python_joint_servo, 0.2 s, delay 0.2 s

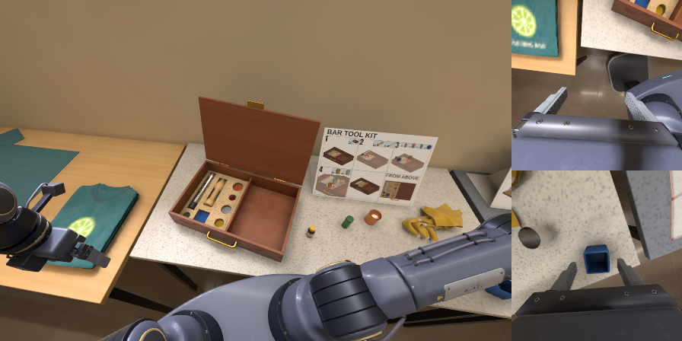R joints 90 56 -25 35 26 72 -62, -20 -817 67, 0 0 -100, -68 -73 0, 76. L joints 7 -15 -4 119 -22 73 -25, 271 328 302, 0 0 -100, -34 -94 0, 110. Torso joints 576. Base. Head -14 50. Camera 45 -20 765, 62 -15 -77, -24 -97 0
right.servo_j([1.579, 0.983, -0.441, 0.605, 0.456, 1.262, -1.087])
right.gripper.move(0.076)
left.servo_j([0.114, -0.261, -0.078, 2.084, -0.384, 1.269, -0.434])
left.gripper.move(0.110)
torso.move(0.576)
base.move(0.000, 0.000, 0.000)
head.move(-0.243, 0.873)

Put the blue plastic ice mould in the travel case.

right.servo_j([1.585, 1.039, -0.431, 0.590, 0.459, 1.220, -1.085])
right.gripper.move(0.042)
left.servo_j([0.114, -0.261, -0.080, 2.084, -0.384, 1.269, -0.436])
